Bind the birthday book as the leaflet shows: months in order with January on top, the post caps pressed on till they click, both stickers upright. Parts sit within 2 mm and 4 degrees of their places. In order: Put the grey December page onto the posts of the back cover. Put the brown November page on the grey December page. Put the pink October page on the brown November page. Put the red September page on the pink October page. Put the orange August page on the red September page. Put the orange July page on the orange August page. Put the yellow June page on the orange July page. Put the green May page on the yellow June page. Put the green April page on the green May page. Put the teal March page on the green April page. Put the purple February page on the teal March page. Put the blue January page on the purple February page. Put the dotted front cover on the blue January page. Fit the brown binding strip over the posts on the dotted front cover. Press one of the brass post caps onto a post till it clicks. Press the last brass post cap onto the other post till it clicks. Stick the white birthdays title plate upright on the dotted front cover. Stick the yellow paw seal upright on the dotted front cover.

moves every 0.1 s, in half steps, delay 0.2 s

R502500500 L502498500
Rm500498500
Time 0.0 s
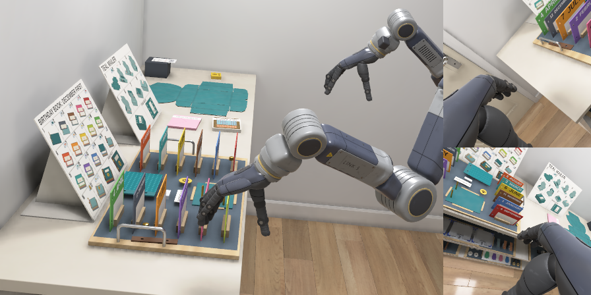C520 R599611693500600500407500537096t515488623i521606624m504606625r487607622l472604602e680606712 L519638530500600500593500463096t515512623i521394624m504394625r487393622l472396602e603623545

Ri498500500m500481499r500489501l500498501
Ri496500500m500456485r500458494l502476507
Ri495500500m502445462r502437467l506446496
Rm502459456r503449447l507439468
Ri498500500m502482469r502476456l505461455
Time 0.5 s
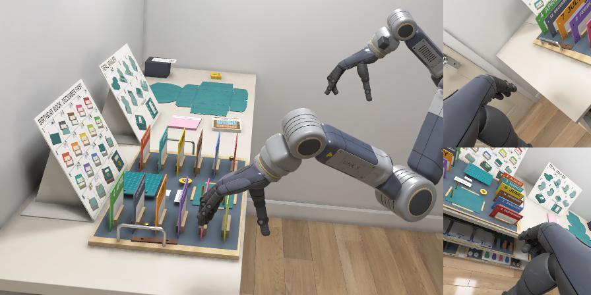C520 R599611693500600500407500537086t515488623i518605624m504573618r487577620l473589608e680606712 L519638530500600500593500463096t515512623i521394624m504394625r487393622l472396602e603623545

Rl501489465
Rm500499494r500500496l500501484
Rt500501500i500499500m500500495r500501496
R502498498t500509501i500491501r500501496l501500497
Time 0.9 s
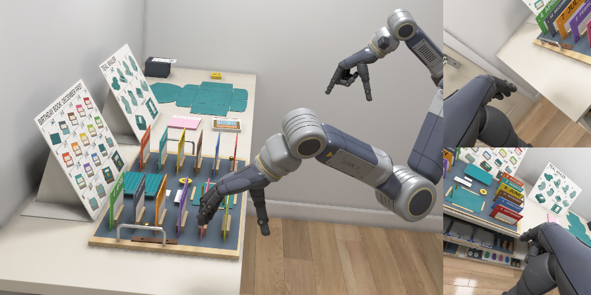C520 R599611693500600500407500537072t515488623i516605624m506544578r490539570l478539563e680606712 L519638530500600500593500463096t515512623i521394624m504394625r487393622l472396602e603623545

R502496498t500513501i500488501
R502494500t500515501i500485501
Rt500513500i500486500l500500499
Rt500513500i500487500
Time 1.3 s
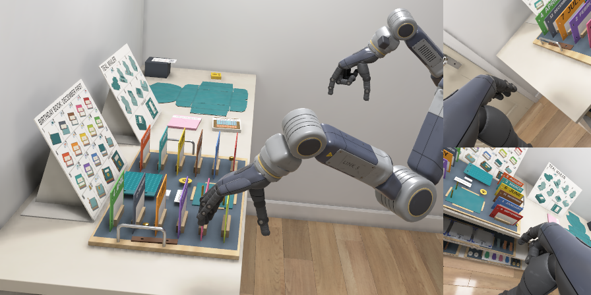C520 R599611693500600500407500537056t515498624i516595625m506544574r490540566l479539560e680606712 L519638530500600500593500463096t515512623i521394624m504394625r487393622l472396602e603623545

Rt500514500i500488500
Rt500513500i500488500
Rt500510500i500488500
R504500498t500509500i500495500
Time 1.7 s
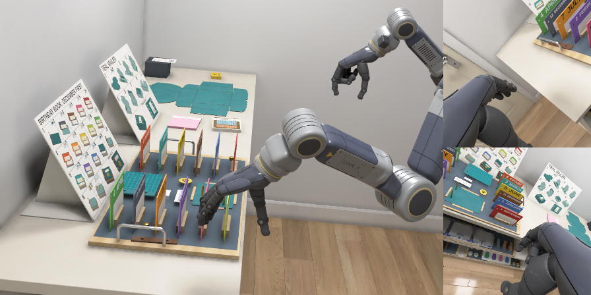C520 R599611693500600500407500537031t515515624i516578625m506544574r490540566l479539560e680606712 L519638530500600500593500463096t515512623i521394624m504394625r487393622l472396602e603623545

Rt500502500i500496500
R504498500t500503500i499498500
R504498500i500496499
Rt501509498i501491498m500500498r500501498l500500498
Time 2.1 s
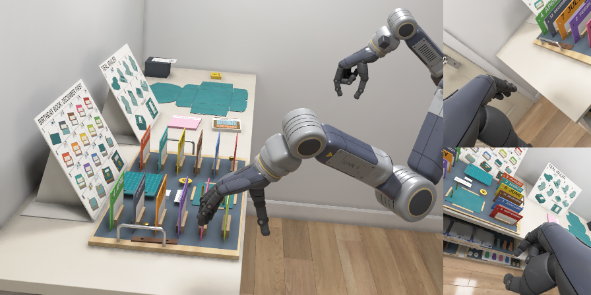C520 R599611693500600500407500537019t515523624i516570625m506544574r490540566l479539560e680606712 L519638530500600500593500463096t515512623i521394624m504394625r487393622l472396602e603623545

Rt500503499i500497499m501500500r500500499l501500500
Rt499500500i499503501m500500501r500500501
Rt499496501i499505501r500500501l500500501 B503496505
B509488512
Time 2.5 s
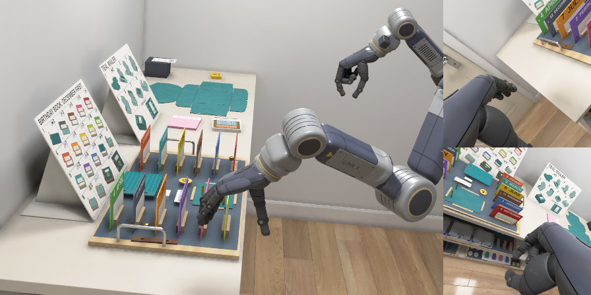C520 R600611693500600500407500537010t516529623i516564624m507544573r490540565l479539559e680606712 L519638530500600500593500463096t515512623i521394624m504394625r487393622l472396602e603623545

B515480520
B521474528
B527468535
B531462540
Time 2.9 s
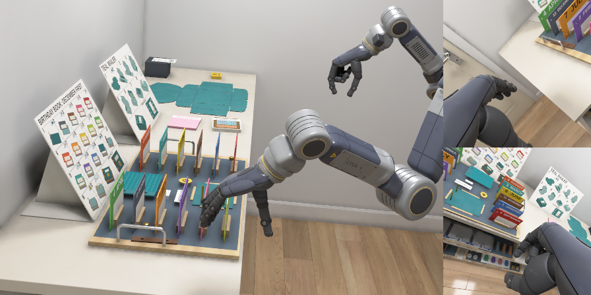C520 R592610697500600500405500532016t515525624i515568625m506544575r490540566l478539559e671606722 L520638530500600500595500468096t515512623i521394624m504394625r487393622l472396602e603623551

B535457546
B539454550
B541451553
B543449555
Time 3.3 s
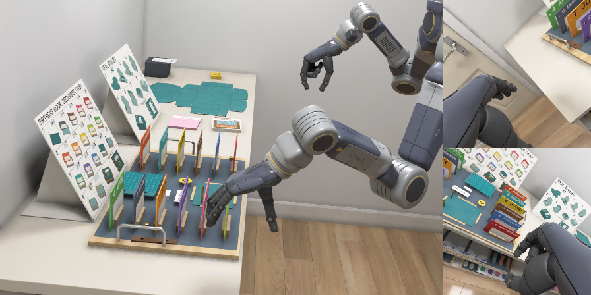C520 R571611708500600500402500518016t515525624i515568625m506544575r490540566l478539559e646606743 L523638533500600500598500482096t515512623i521394624m504394625r487393622l472396602e602623564

B544448557
B543449556
B542450554
B540452552
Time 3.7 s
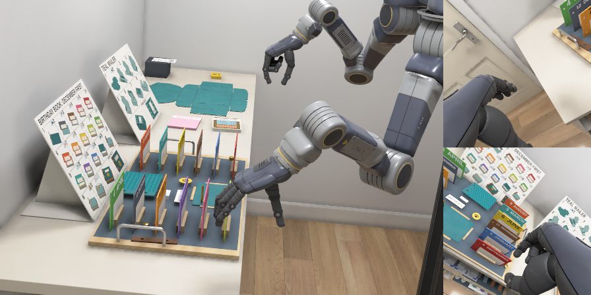C520 R546611717500600500400500503016t515525624i515568625m506544575r490540566l478539559e620606760 L526638536500600500600500497096t515512623i521394624m504394625r487393622l472396602e600623576

B537456548
B533461543
B528465538
B523471531
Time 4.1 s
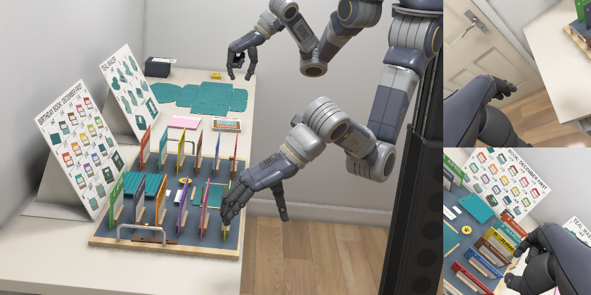C520 R521611721500600500401500488016t515525624i515568625m506544575r490540566l478539559e586606775 L529637539500600500599500512096t515512623i521394624m504394625r487393622l472396602e596623591

B517478524
B512485516
B506492508
hold
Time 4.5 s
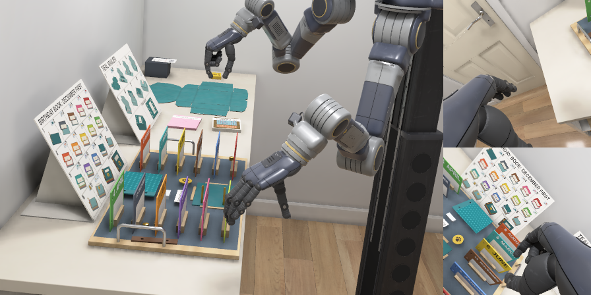C520 R506611722500600500402500479016t515525624i515568625m506544575r490540566l478539559e564606782 L530638541500600500598500521096t515512623i521394624m504394625r487393622l472396602e592623600

hold
L504500498
hold
hold
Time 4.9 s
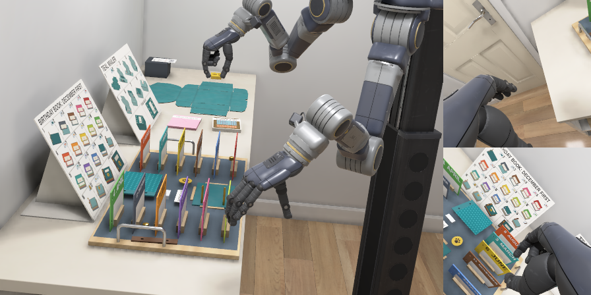C520 R505611721500600500402500478016t515525624i515568625m506544575r490540566l478539559e561606783 L531638541500600500598500522096t515512623i521394624m504394625r487393622l472396602e591623601

hold
hold
hold
hold
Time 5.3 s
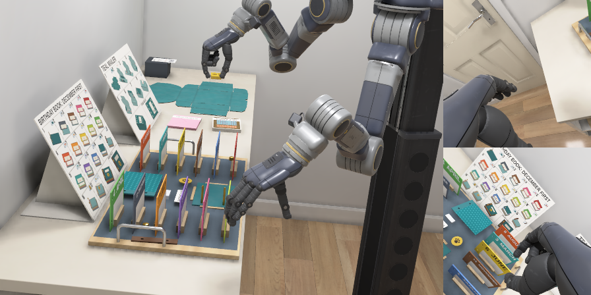C520 R505611721500600500402500478016t515525624i515568625m506544575r490540566l478539559e561606783 L530638541500600500598500522096t515512623i521394624m504394625r487393622l472396602e591623601

L500496500
L496486502498504504500
L488468501495508510500e505494486
L482446501493512514500e510490473
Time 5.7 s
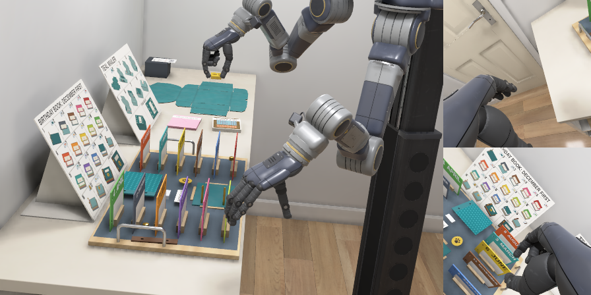C520 R505611721500600500402500478016t515525624i515568625m506544575r490540566l478539559e561606783 L530637541500600500598500522096t515512623i521394624m504394625r487393622l472396602e591623601

L478430505491518518500e514486465
L477418513489524521500e518484459
L481408521489530521500e525480453
L486408533489534521500e533474450
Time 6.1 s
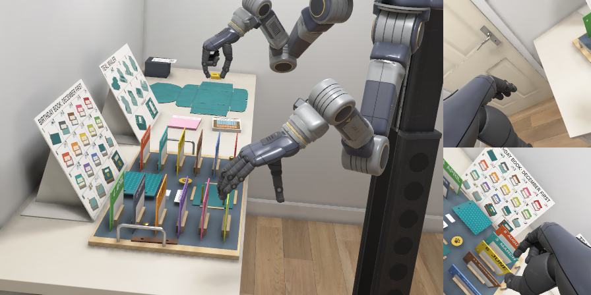C520 R505611721500600500402500478016t515525624i515568625m506544575r490540566l478539559e561606783 L525625542488599494599512510096t515512623i521394624m504394625r487393622l472396602e593621596

L493412546487538519500e543470448
L505424558489540513500e549468449
L518440569494542508500e557464451
L530458576498544504500e563462456
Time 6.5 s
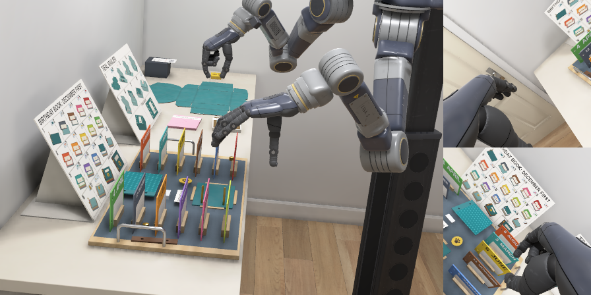C520 R505611721500600500402500478016t515525624i515568625m506544575r490540566l478539559e561606783 L521605550472595490595526481096t515512623i521394624m504394625r487393622l472396602e600615585

L539476578500544500500e566462462
L548490577504540494500e568462468
L554500573511536491500e566462476
L556504567513532489500e561464484
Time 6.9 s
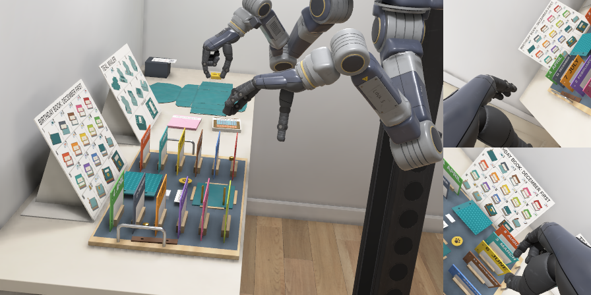C520 R505611721500600500402500478016t515525624i515568625m506544575r490540566l478539559e561606783 L529597569469595499582526448096t515512623i521394624m504394625r487393622l472396602e618605574

L553506557513526489500e553468489
L545506547513520491500e544474495
L536506536512514493500e534480498
L525504523508508494500e520488497
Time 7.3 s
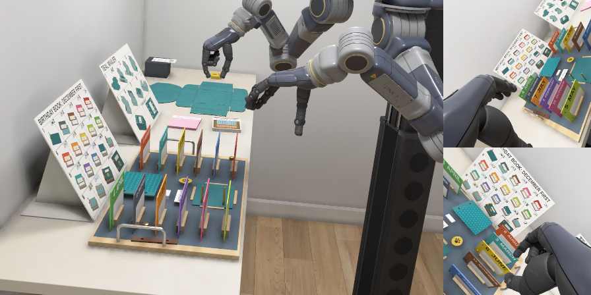C520 R505611721500600500402500478016t515525624i515568625m506544575r490540566l478539559e561606783 L540599581477597512573525436096t515512623i521394624m504394625r487393622l472396602e628600572

L513500511504504496500e508494498
Le500498498
hold
hold
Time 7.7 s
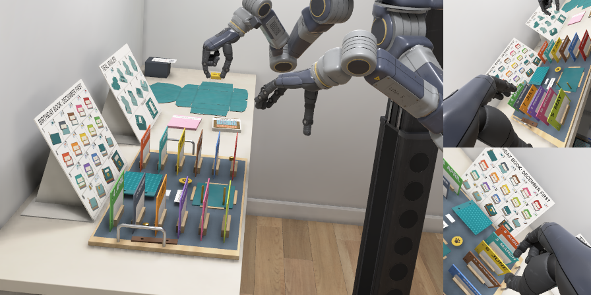C520 R505611721500600500402500478016t515525624i515568625m506544575r490540566l478539559e561606783 L544599585482597518570526433096t515512623i521394624m504394625r487393622l472396602e633597571

hold
L502500502
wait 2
L504498502
hold
L502498502
hold
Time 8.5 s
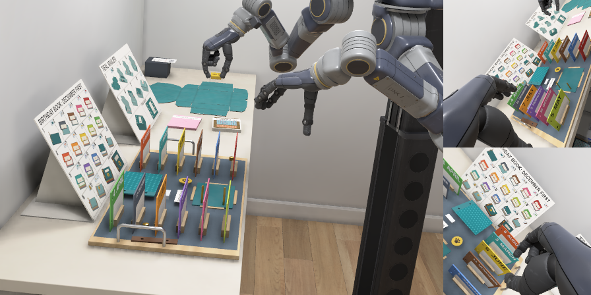C520 R505611721500600500402500478016t515525624i515568625m506544575r490540566l478539559e560606783 L544599585482597518570526433096t515512623i521394624m504394625r487393622l472396602e633597571

hold
R498500498
R493502488496498500500e492496500
R484506473492496500500e486492501
R472510460488496499500e476488499
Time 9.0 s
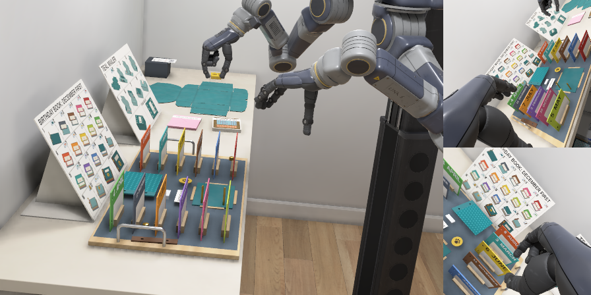C520 R504611720500600499403500477016t515525624i515568625m506544575r490540566l478539559e560605783 L544599585482597518570526433096t515512623i521394624m504394625r487393622l472396602e633597571

R465512446484496499500e468484496
R460516432480494497500e462478494
R455518419476494497500e456476491
R451520411474496496500e449472487
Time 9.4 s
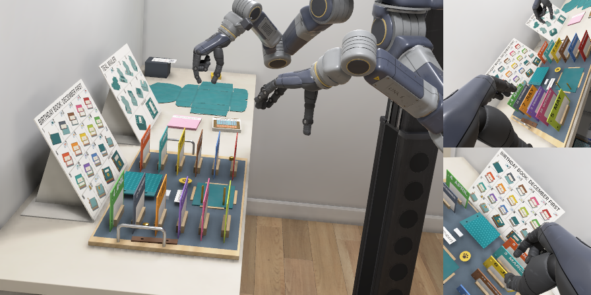C520 R496614707503599488404499474016t515525624i515568625m506544575r490540566l478539559e552601782 L544599585482597518570526433096t515512623i521394624m504394625r487393622l472396602e633597571

R450522401470498496500e445470481
R448522395466500494500e441466475
R446522393466500494500e440462468
R444518393464502496500e438460460
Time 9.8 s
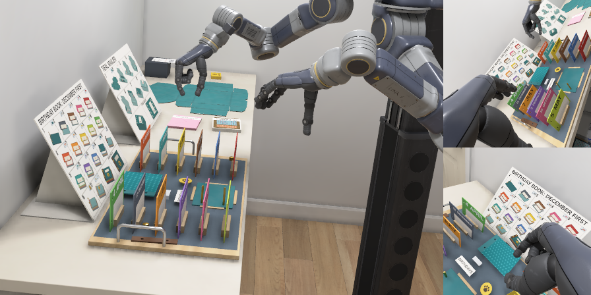C520 R486618688507595470404498472016t515525624i515568625m506544575r490540566l478539559e543596779 L544599585482597518570526433096t515512623i521394624m504394625r487393622l472396602e633597571

R442512392462506498500e441458454
R440502396462506498500e441458444
R446496403466506498500e443452439
R473512412486506491500e442436429
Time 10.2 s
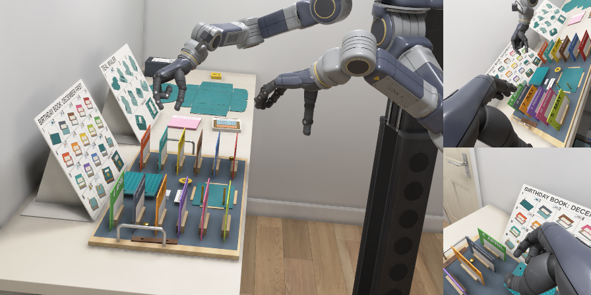C520 R472621660510582444403494475016t515525624i515568625m506544575r490540566l478539559e526584767 L544599585482597518570526433096t515512623i521394624m504394625r487393622l472396602e633597571

R500526426509508484500e443420415
R508522438521512485500e451414405
R499506446521516491500e466416404
R493488453516518497500e478416405
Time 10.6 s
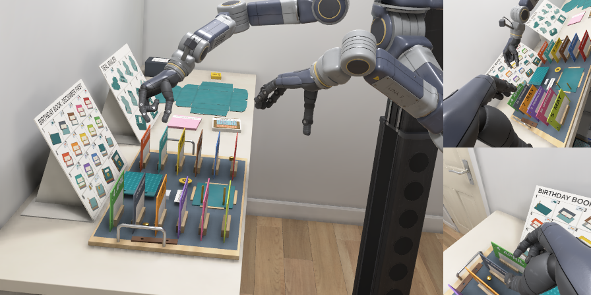C520 R469625644514581443402502480016t515525624i515568625m506544575r490540566l478539559e517573755 L544599585482597518570525433096t515512623i521394624m504394625r487393622l472396602e633597572

R488476461514518501500e491420413
R488466467512518505500e499432420
R488460469508518506500e506442430
R490460473504516506500e509454442
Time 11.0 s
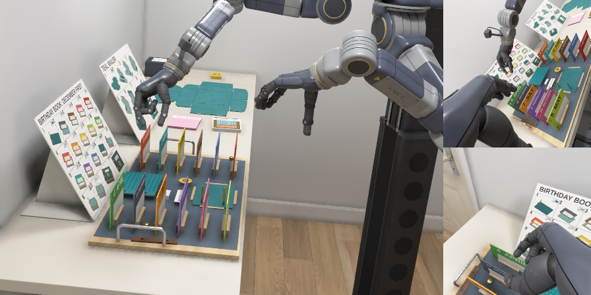C520 R466623634509587451400506493016t515525624i515568625m506544575r490540566l478539559e511554735 L544599585482597518570526433096t515512623i521394624m504394625r487393622l472396602e633597572

R491462479502512506500e511462457
R495470486500508506500e508476468
R498482492500506504500e505490482
R500492500e502496492
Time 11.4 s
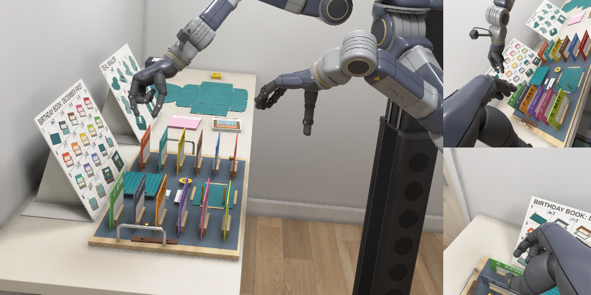C520 R464614628499588453400502504016t515525624i515568625m506544575r490540566l478539559e513543722 L544599585482597518570526433096t515512623i521394624m504394625r487393622l472396602e633597571

R502496502e500500496
hold
hold
hold
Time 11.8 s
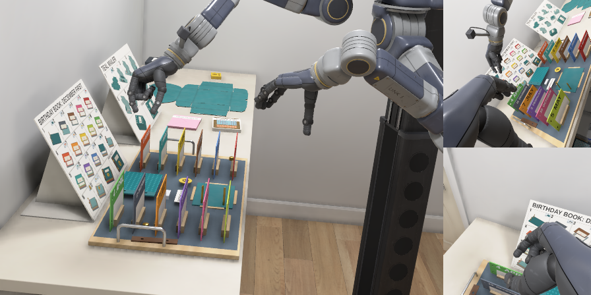C520 R463613627498588453400501506016t515525624i515568625m506544575r490540566l478539559e514541720 L544599585482597518570526433096t515512623i521394624m504394625r487393622l472396602e633597572

hold
hold
R502498506
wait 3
R504502502 L502502502
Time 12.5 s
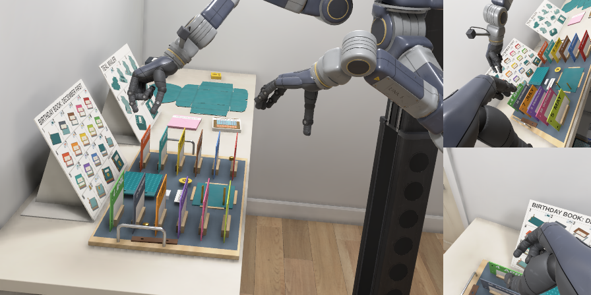C520 R463613627498588453400501506016t515525624i515568625m506544575r490540566l478539559e514541721 L544599585482597518570526433096t515512623i521394624m504394625r487393622l472396602e633597572

R504510502e500514496 L502510502e500510498
R502522502e500526498 L502522504e500522498
R502532502e500538498 L502532504e500534500
R502542502e500544498 L502542502e500542502
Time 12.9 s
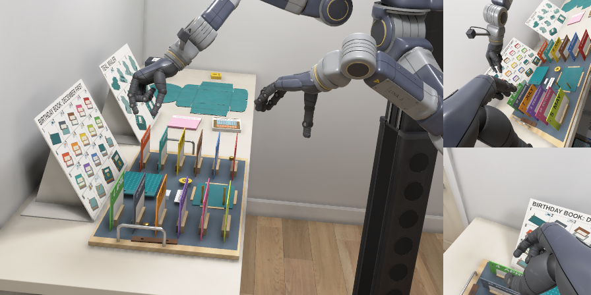C520 R463615627498588453400501506016t515525624i515568625m506544575r490540566l478539559e514542721 L544601585482597518570526433096t515512623i521394624m504394625r487393622l472396602e633598572

R502550504e498548496 L502550502e500548504
R502544502e500546498 L502544502e498544502
R502538502e500542498 L502538504e498540500
R502534504e500540498 L502534504e498536498
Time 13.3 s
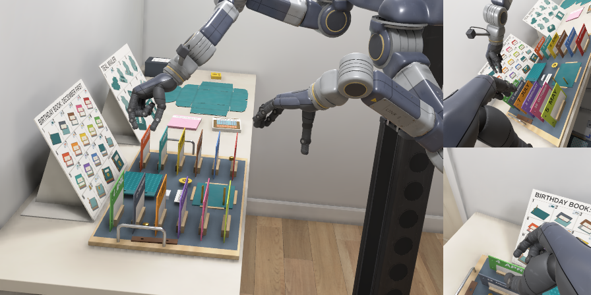C520 R463625627498588453400501506016t515525624i515568625m506544575r490540566l478539559e514551720 L544612585482597518570526433096t515512623i521394624m504394625r487393622l472396602e633607572

R502536504e500540498 L502536502e498538498
R502538504e500542498 L502538502e498540498
R502540502e500544498 L502538502e498540498
R502538502e500544498 L502538502e498540498
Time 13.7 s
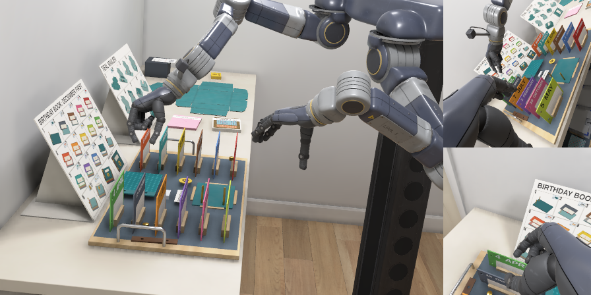C520 R463634627498588453400501506016t515525624i515568625m506544575r490540566l478539559e514560720 L544620585482597518570526433096t515512623i521394624m504394625r487393622l472396602e633615572

R502540502e500544498 L502540502e498540500
R502536502e500542498 L502538504e498538500
R502536502e500540498 L502536504e498538498
R502538504e500542498 L502538502e498540498
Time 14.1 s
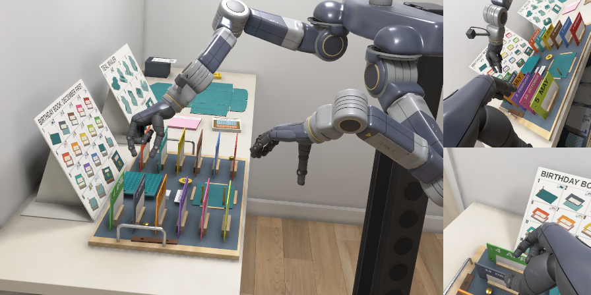C520 R463643627498588453400501506016t515525624i515568625m506544575r490540566l478539559e514569720 L544629585482597518570526433096t515512623i521394624m504394625r487393622l472396602e633625572

R502536502e500542500 L502536502e498538498
R502530502e500536500 L502530502e498534496
R502520504e502526500 L502518502e496524492
Re500514500
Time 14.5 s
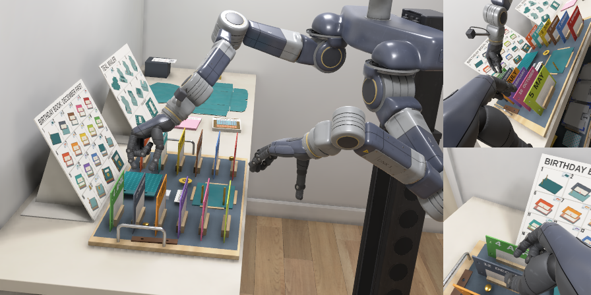C520 R463652627498588453400501506016t515525624i515568625m506544575r490540566l478539559e514579720 L544638585482597518570526433096t515512623i521394624m504394625r487393622l472396602e633635572

R502498502
hold
hold
hold
